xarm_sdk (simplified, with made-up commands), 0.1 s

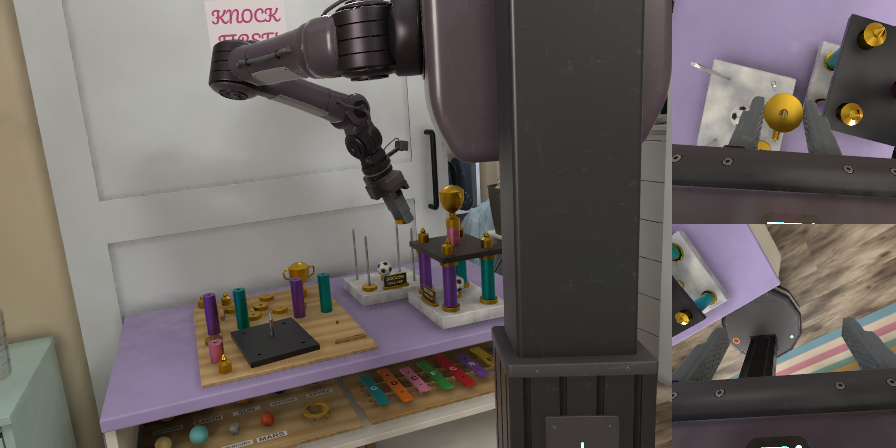R 407 -176 335, 0 0 -100, 0 -100 0, 110. L 509 197 203, 24 -36 -90, -84 -55 0, 37. Base. Camera -740 181 459, 97 14 -21, 12 -99 -9
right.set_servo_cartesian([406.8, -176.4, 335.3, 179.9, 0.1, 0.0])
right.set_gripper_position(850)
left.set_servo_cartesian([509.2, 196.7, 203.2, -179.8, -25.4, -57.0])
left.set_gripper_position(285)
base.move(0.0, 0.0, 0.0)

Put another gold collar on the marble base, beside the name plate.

right.set_servo_cartesian([407.0, -176.4, 335.3, 180.0, 0.2, 0.0])
left.set_servo_cartesian([531.4, 182.0, 207.3, -179.8, -25.1, -64.8])
left.set_gripper_position(222)
